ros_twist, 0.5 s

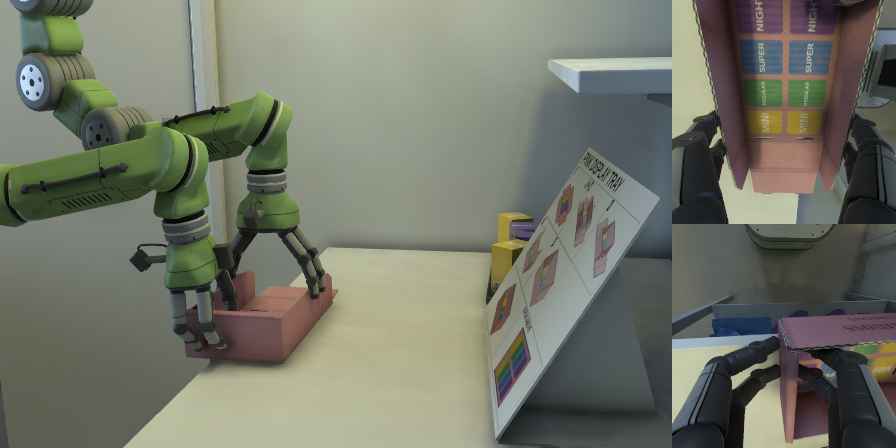R 469 -107 31, 12 12 -99, -1 99 12, 12, tips 18 -11 143, 18 17 143, -18 16 144, -18 -10 143. L 502 57 60, 0 0 -100, -100 2 0, 126, tips 18 76 145, 18 -73 146, -18 -73 146, -18 76 145. Base. Camera 868 -1043 405, -23 95 -21, 97 23 -2

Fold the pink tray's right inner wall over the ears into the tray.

right_twist: {linear: {x: -0.001, y: 0.000, z: 0.010}, angular: {x: 0.00, y: 0.00, z: 0.00}}
right_gripper: {position: 0.000}
right_thumb: {thumb_x: 0.000, thumb_y: 0.007, thumb_z: -0.004}
right_index: {index_x: 0.000, index_y: -0.006, index_z: -0.005}
right_middle: {middle_x: 0.000, middle_y: -0.009, middle_z: -0.004}
right_ring: {ring_x: 0.000, ring_y: 0.013, ring_z: -0.008}
left_twist: {linear: {x: 0.000, y: 0.000, z: 0.000}, angular: {x: 0.01, y: 0.00, z: 0.01}}
left_gripper: {position: 0.118}
left_thumb: {thumb_x: 0.000, thumb_y: 0.000, thumb_z: 0.000}
left_index: {index_x: 0.000, index_y: 0.000, index_z: 0.000}
left_middle: {middle_x: 0.000, middle_y: 0.000, middle_z: 0.000}
left_ring: {ring_x: 0.000, ring_y: 0.000, ring_z: 0.000}
cmd_vel: {linear: {x: 0.000, y: 0.000}, angular: {z: 0.000}}
